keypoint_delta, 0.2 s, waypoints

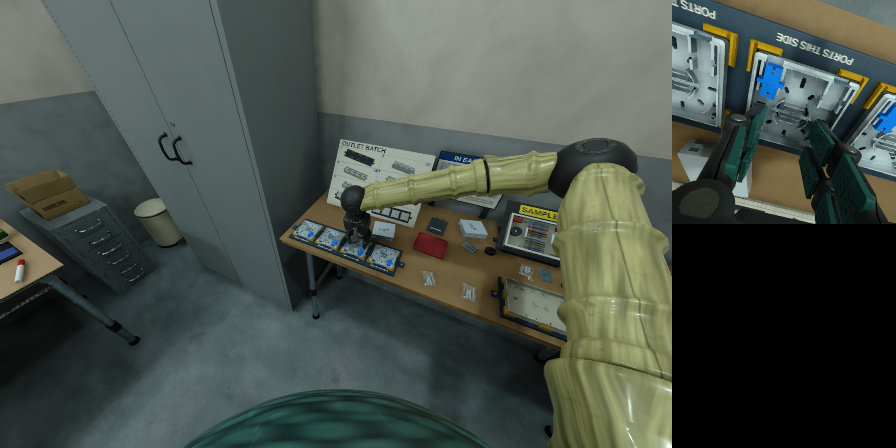R 88 595 615, 14 95 27, -90 0 44, 46. Base. Camera 1435, 0 65 76, 100 0 0

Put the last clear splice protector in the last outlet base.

R506478501 B500500500
